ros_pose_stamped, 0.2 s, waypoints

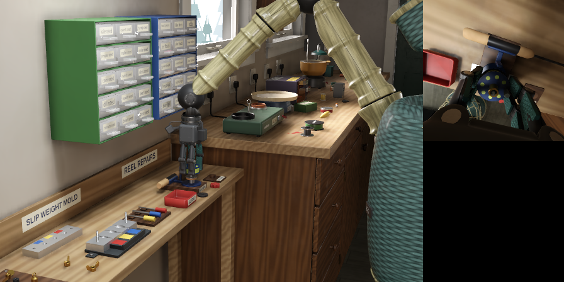R 692 -392 76, 0 -1 -100, -31 -95 0, 53. Camera 536 1450 606, 5 -97 -23, -100 -5 1
pose: {position: {x: 0.6916, y: -0.3917, z: 0.0761}, orientation: {x: 0.988, y: -0.155, z: 0.002, w: 0.003}}
gripper: {position: 0.0535}

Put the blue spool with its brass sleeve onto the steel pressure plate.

pose: {position: {x: 0.6917, y: -0.3921, z: 0.0705}, orientation: {x: 0.988, y: -0.155, z: 0.003, w: 0.003}}
gripper: {position: 0.0439}
